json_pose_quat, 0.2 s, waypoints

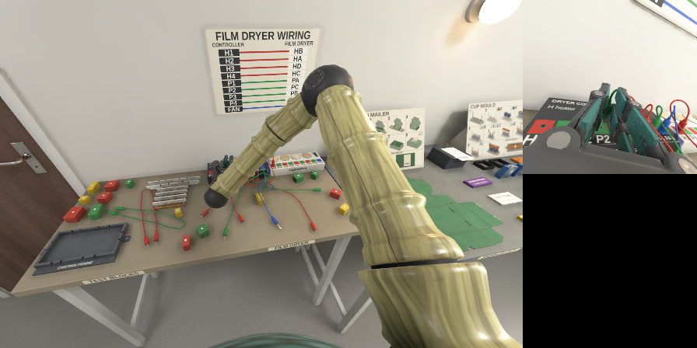R 884 -100 104, 94 -35 -3, -35 -94 0, 13. Base. Head -17 38. Camera 133 -25 610, 75 -23 -61, -29 -96 0
{"arm": {"position": [0.884, -0.100, 0.104], "rotation": [0.122, 0.707, -0.128, 0.685], "gripper": 0.013}, "base": [0.000, 0.000, 0.000], "head": [-0.294, 0.662]}

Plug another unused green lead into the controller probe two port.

{"arm": {"gripper": 0.000}}
